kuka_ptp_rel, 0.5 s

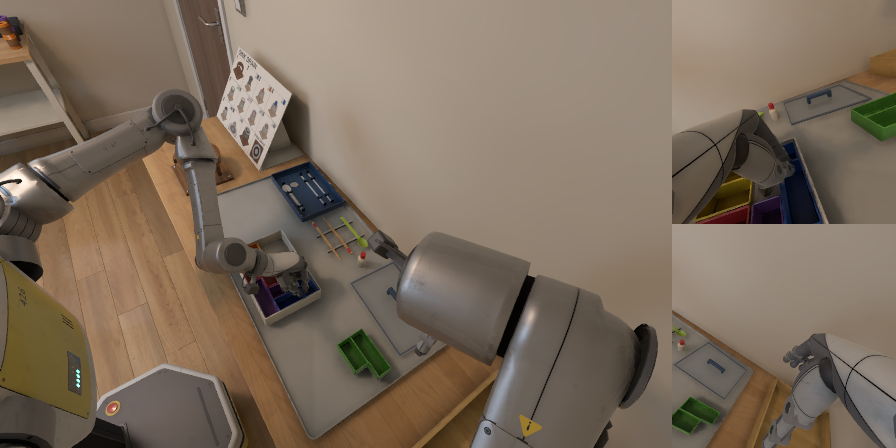R joints 78 71 -29 84 -106 99 -155, 643 -341 388, 0 0 -100, 100 0 0, 104, tips 9 -10 133, 25 112 135, 7 113 135, -11 113 131. L joints 93 40 -114 127 19 -69 146, 574 -25 40, 16 -31 -94, -99 -8 -14, 0, tips 17 -44 134, 18 -57 136, 7 -48 67, -12 -47 60. Torso joints 618. Base. Camera 386 -401 802, 39 52 -76, 84 -54 6

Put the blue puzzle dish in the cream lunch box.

L: PTP_REL {A1 -0.21, A2 0.02, A3 -0.05, A4 -0.14, A5 -0.22, A6 0.08, A7 -0.03}
L: GRIP(2.3)
L: SET_thumb({thumb_x -2.5, thumb_y 19.8, thumb_z 4.0})
L: SET_index({index_x -3.2, index_y -21.5, index_z 4.3})
L: SET_middle({middle_x 0.0, middle_y 1.0, middle_z 3.1})
L: SET_ring({ring_x 0.0, ring_y 1.1, ring_z 3.0})
